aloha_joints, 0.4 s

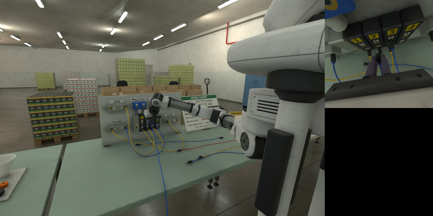R joints 31 86 -76 89 57 -83 55, 913 120 148, 57 1 -82, 1 -100 0, 13. Torso joints 606. Base. Camera -26 490 475, 87 -44 -21, -44 -90 1
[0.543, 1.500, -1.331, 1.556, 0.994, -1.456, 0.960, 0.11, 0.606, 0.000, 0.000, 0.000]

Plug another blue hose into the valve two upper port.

[0.494, 1.512, -1.314, 1.433, 1.060, -1.481, 0.882, 0.00, 0.606, 0.000, 0.000, 0.000]
